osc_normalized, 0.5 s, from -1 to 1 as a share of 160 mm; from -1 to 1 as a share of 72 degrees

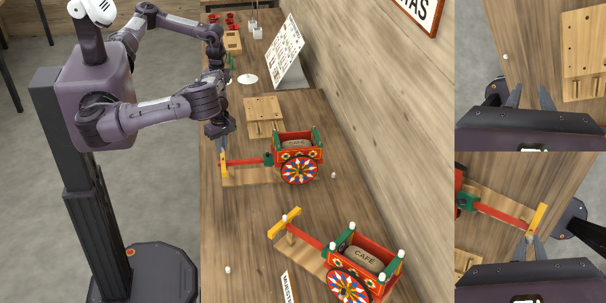R 418 49 156, 0 0 -100, -87 -50 0, 15. L 426 450 151, 0 0 -100, 96 -27 0, 35. Base. Camera 407 -1237 1153, 2 78 -62, 100 -7 -5

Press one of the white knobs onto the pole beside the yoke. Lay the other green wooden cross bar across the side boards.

[0.000, 0.000, 0.000, 0.000, 0.000, 0.000, 1.00, -0.436, 0.347, -0.473, 0.000, 0.001, -0.047, 0.37, 0.000, 0.000, 0.000]
